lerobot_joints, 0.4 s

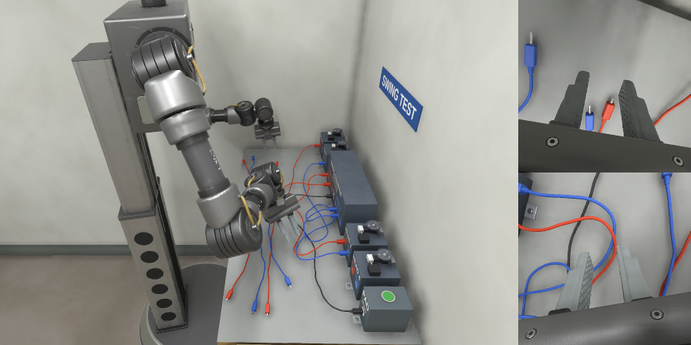R joints 16 32 -69 110 -1 -102 142, 362 -246 851, 30 -42 -85, -93 -32 -17, 26. L joints -4 12 -7 105 6 -92 86, 414 329 848, 15 17 -97, 98 -15 13, 32. Torso joints 916. Base. Camera 147 -963 1590, 13 82 -56, 98 -18 -3
{"right_j1.pos": 16.2, "right_j2.pos": 32.3, "right_j3.pos": -69.2, "right_j4.pos": 110.0, "right_j5.pos": -1.4, "right_j6.pos": -101.9, "right_j7.pos": 141.5, "right_grip.pos": 24, "left_j1.pos": -4.0, "left_j2.pos": 12.0, "left_j3.pos": -7.3, "left_j4.pos": 105.1, "left_j5.pos": 5.5, "left_j6.pos": -92.2, "left_j7.pos": 85.5, "left_grip.pos": 29, "t1.pos": 916.2, "forward.pos": 0.0, "left.pos": 0.0, "turn_left.pos": 0.0}

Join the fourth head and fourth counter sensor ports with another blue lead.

{"right_j1.pos": 6.5, "right_j2.pos": 35.5, "right_j3.pos": -57.9, "right_j4.pos": 110.5, "right_j5.pos": 4.6, "right_j6.pos": -103.1, "right_j7.pos": 131.5, "right_grip.pos": 24, "left_j1.pos": 0.6, "left_j2.pos": 24.9, "left_j3.pos": -32.3, "left_j4.pos": 104.7, "left_j5.pos": 11.9, "left_j6.pos": -102.2, "left_j7.pos": 116.4, "left_grip.pos": 29, "t1.pos": 916.2, "forward.pos": 0.1, "left.pos": 0.0, "turn_left.pos": 0.0}
